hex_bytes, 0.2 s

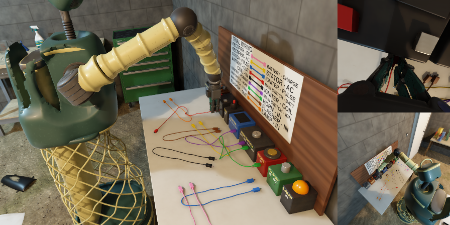R 214 793 1334, 0 100 0, 17 0 -99, 13. Base. Camera 850, -4 51 86, 100 9 0

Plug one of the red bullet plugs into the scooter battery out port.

8437FB800800800800FFD800800800
